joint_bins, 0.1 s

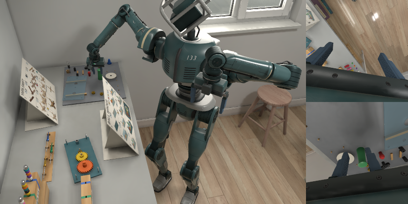R joints 65 124 -107 103 -98 58 -52, 63 -644 897, -21 -15 -97, 58 -81 0, 40. L joints 139 57 -106 110 -57 106 -124, 358 260 1247, 0 0 -100, -4 100 0, 110. Torso joints 453. Base. Camera 1172 555 1932, -65 -43 -63, -57 82 2

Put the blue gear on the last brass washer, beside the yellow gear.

129 134 122 122 129 122 116 92 128 128 128 128 128 128 128 255 129 128 128 128
